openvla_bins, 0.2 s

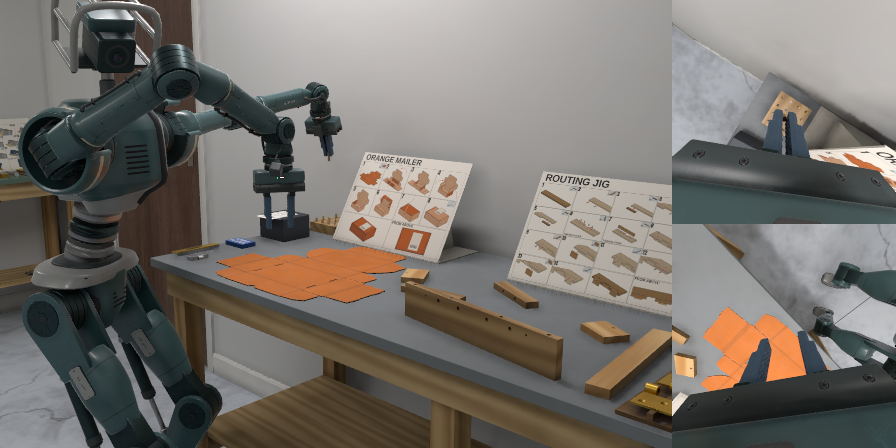R -128 -3 1684, 0 98 21, -97 5 -23, 38. L -25 -238 2458, 17 85 49, 89 8 -45, 6. Base. Camera 542, -1 -98 -21

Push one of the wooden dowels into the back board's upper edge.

128 128 128 128 128 128 88 128 128 128 128 128 128 1 138 119 130
